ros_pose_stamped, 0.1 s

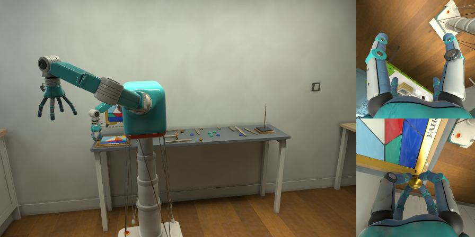R 370 -429 64, 0 -1 -100, 54 84 -1, 23, tips 0 -19 122, 18 0 122, 0 17 123, -18 0 122. L 389 429 485, 0 0 -100, 0 -100 0, 126, tips 0 73 123, 73 0 123, 0 -73 123, -73 0 123. Base. Camera 54 1573 738, -17 -95 -26, -98 18 -2
right_pose: {position: {x: 0.3699, y: -0.4289, z: 0.0638}, orientation: {x: 0.279, y: 0.960, z: -0.004, w: 0.002}}
right_gripper: {position: 0.0228}
right_thumb: {thumb_x: 0.0000, thumb_y: -0.0187, thumb_z: 0.1220}
right_index: {index_x: 0.0183, index_y: 0.0000, index_z: 0.1223}
right_middle: {middle_x: 0.0000, middle_y: 0.0175, middle_z: 0.1226}
right_ring: {ring_x: -0.0178, ring_y: 0.0000, ring_z: 0.1224}
left_pose: {position: {x: 0.3893, y: 0.4289, z: 0.4846}, orientation: {x: 1.000, y: 0.000, z: -0.001, w: 0.000}}
left_gripper: {position: 0.1261}
left_thumb: {thumb_x: 0.0000, thumb_y: 0.0727, thumb_z: 0.1231}
left_index: {index_x: 0.0728, index_y: 0.0000, index_z: 0.1231}
left_middle: {middle_x: 0.0000, middle_y: -0.0728, middle_z: 0.1231}
left_ring: {ring_x: -0.0728, ring_y: 0.0000, ring_z: 0.1231}
base: {forward: 0.0000, left: 0.0000, turn_left: 0.000}

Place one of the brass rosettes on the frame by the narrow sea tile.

right_pose: {position: {x: 0.3636, y: -0.4304, z: 0.0496}, orientation: {x: 0.279, y: 0.960, z: -0.004, w: 0.002}}
right_gripper: {position: 0.0081}
right_thumb: {thumb_x: 0.0000, thumb_y: -0.0094, thumb_z: 0.1177}
right_index: {index_x: 0.0033, index_y: -0.0020, index_z: 0.1153}
right_middle: {middle_x: 0.0010, middle_y: 0.0034, middle_z: 0.1156}
right_ring: {ring_x: -0.0019, ring_y: -0.0020, ring_z: 0.1138}
left_pose: {position: {x: 0.3892, y: 0.4288, z: 0.4847}, orientation: {x: 1.000, y: 0.000, z: 0.000, w: 0.000}}
base: {forward: 0.0002, left: 0.0000, turn_left: 0.000}
